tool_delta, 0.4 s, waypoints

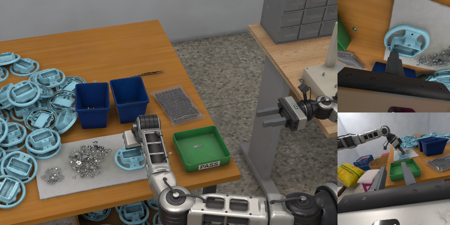R 334 1170 1296, -96 0 -29, -29 0 96, 38. L -53 1253 1246, -15 87 48, -95 0 -30, 0. Camera 1304, 2 66 75, 100 -3 0

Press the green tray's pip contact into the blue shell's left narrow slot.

L502500504
